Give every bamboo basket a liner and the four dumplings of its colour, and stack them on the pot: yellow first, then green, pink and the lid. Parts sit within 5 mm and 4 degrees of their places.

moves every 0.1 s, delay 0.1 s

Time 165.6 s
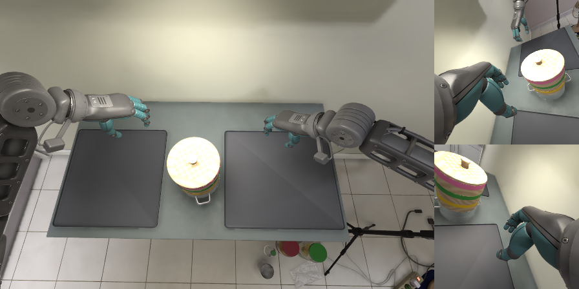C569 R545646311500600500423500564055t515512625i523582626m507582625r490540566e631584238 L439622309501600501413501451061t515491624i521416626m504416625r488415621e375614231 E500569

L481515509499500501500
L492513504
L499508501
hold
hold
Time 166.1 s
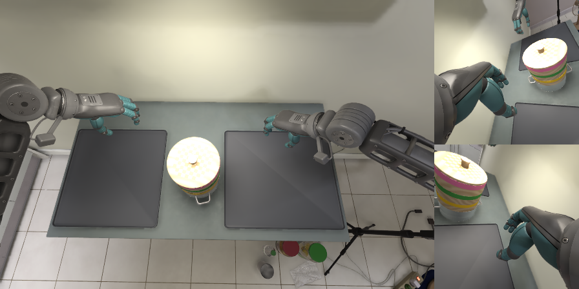C569 R545646311500600499423500564055t515512625i523582626m507582625r490540566e631584238 L432627312500600500413500451061t515491624i521416626m504416625r488415621e373613229 E500569

L500500499
hold
hold
hold
hold
hold
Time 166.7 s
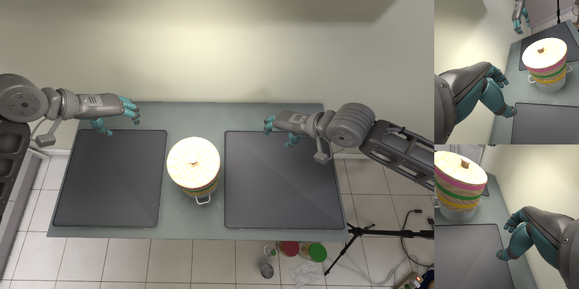C569 R545646311500600500423500564055t515512625i523582626m507582625r490540566e631584238 L432627312500600500413500451061t515491624i521416626m504416625r488415621e373613229 E500569

hold
hold
hold
hold
hold
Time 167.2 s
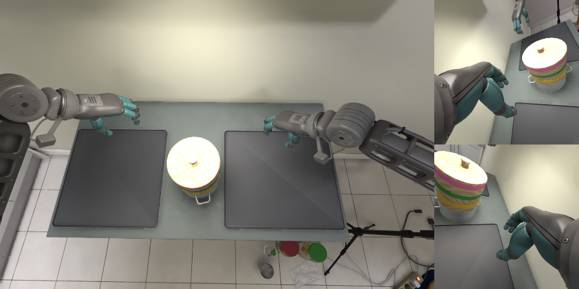C569 R545646311500600500423500564055t515512625i523582626m507582625r490540566e631584238 L432627312500600500413500451061t515491624i521416626m504416625r488415621e373613229 E500569

done
